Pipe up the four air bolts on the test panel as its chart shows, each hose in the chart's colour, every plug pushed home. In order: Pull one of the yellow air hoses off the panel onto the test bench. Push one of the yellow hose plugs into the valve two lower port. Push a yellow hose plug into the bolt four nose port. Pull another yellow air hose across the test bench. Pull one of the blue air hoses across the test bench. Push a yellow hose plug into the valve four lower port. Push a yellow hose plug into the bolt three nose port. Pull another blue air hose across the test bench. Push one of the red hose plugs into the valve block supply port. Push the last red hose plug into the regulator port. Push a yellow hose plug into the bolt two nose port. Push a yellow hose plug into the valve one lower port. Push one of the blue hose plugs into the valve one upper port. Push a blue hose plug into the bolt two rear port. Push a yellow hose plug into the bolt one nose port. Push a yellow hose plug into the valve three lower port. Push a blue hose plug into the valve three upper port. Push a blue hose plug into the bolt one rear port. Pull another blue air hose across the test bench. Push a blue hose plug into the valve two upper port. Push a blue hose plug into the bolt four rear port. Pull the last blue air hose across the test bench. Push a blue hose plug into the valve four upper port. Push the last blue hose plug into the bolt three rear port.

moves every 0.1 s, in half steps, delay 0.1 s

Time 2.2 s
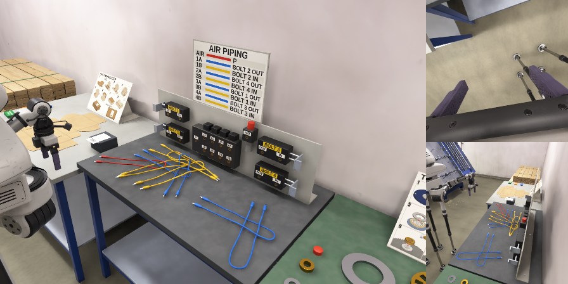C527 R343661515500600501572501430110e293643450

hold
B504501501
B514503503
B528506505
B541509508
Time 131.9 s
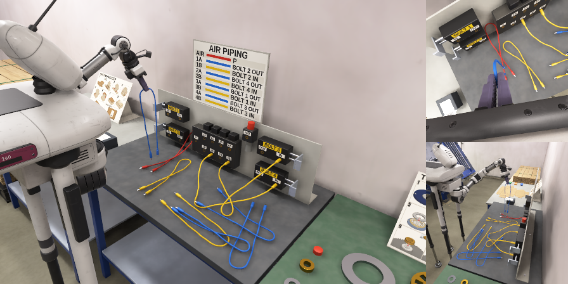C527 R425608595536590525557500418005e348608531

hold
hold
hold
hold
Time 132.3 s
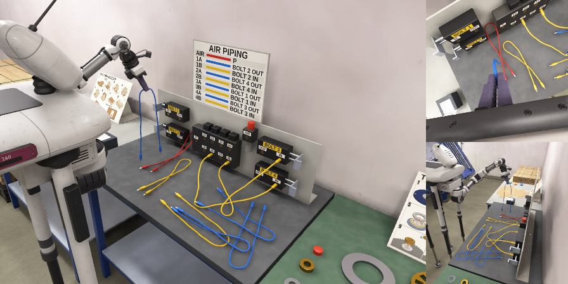C527 R425608595536590525557500418005e348608531

hold
hold
hold
hold
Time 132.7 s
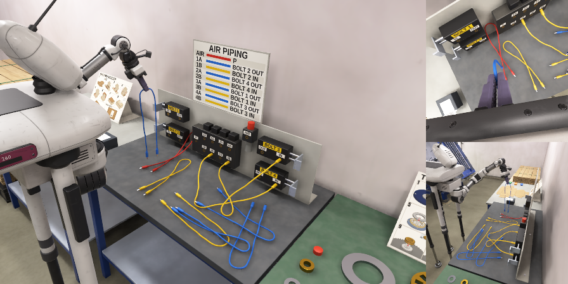C527 R425608595536590525557500418005e348608531

hold
hold
hold
hold
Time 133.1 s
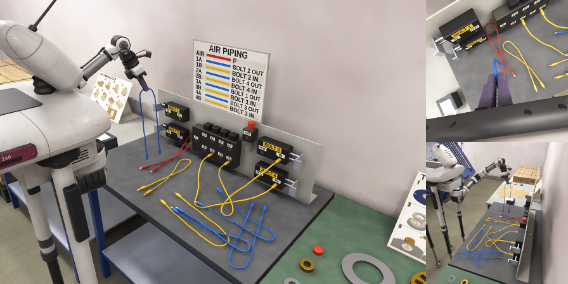C527 R425608595536590525557500418005e348608531

hold
hold
hold
hold
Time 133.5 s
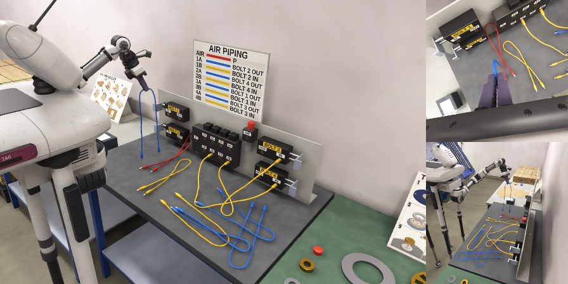C527 R425608595536590525557500418005e348608531

hold
hold
hold
R489502504500502500500
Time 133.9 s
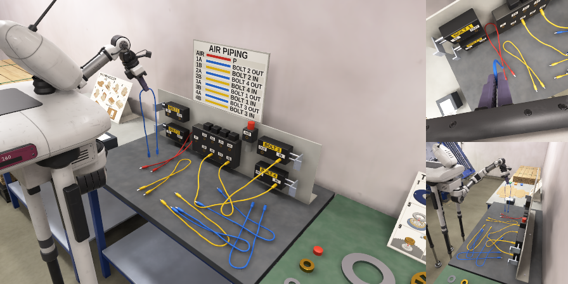C527 R425608595536590525557500418005e348608531

R476504509500506500500
R459508517499510502500
R445512524499514502500
R435514528499516502500
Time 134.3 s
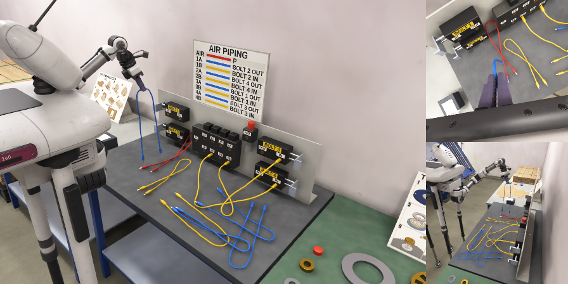C527 R420609596536590523553500415005e347610531

R432514529499516502500e488512495
R432514529500516503500
R431514527500516503500
R432518529499514504500
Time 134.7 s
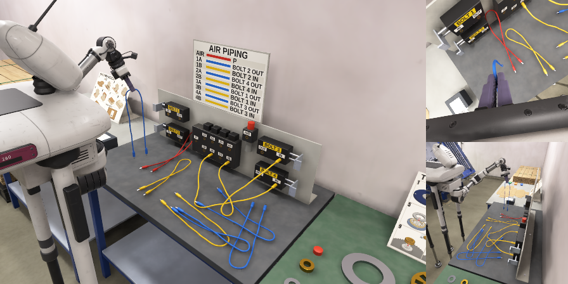C527 R406612603538591518542500409005e345613531

R438524528498514506500e500494497
R447530528496512507500e501482493
R452534525498508509500e501492498
R456538523498506511500e505500504
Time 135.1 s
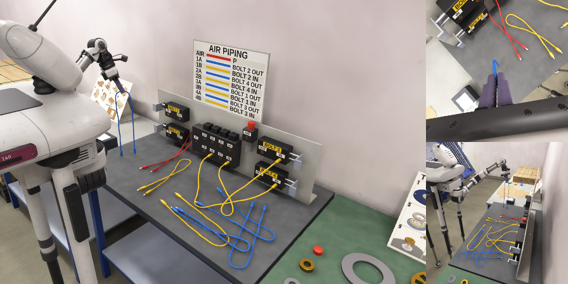C527 R391618610536593511532499405005e345612531

R460542521497506513500
R470542511498506511500
R480544493498504509500
R498544463499502507500e458508469
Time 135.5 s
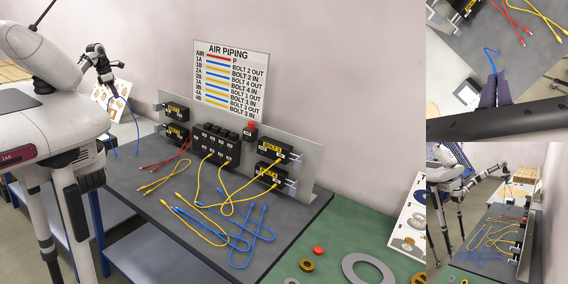C527 R384626613529595508528500404005e345614532

R513546440498500506500e444506451
R523546422e443516450
R527548417499502502500e447528454
R528548416e451526452
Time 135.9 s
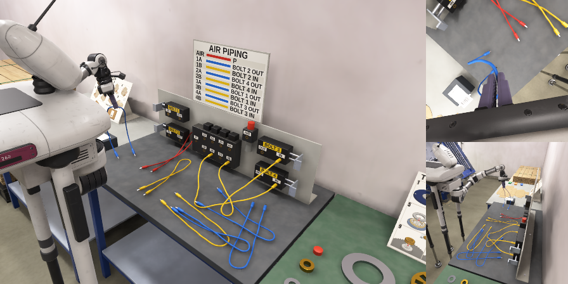C527 R386636601524597508527501404005e335617523

R528548416497500500500
R527552417496500502500
R527560420
R527568423499500502500e469534462
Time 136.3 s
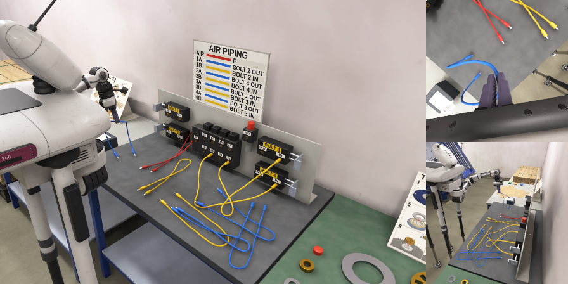C527 R391647584523597507527500404005e325623513

R526572425e473532464
R526576425499500502500e478534467
R525576426497500503500e479534469
R522578432e482534471
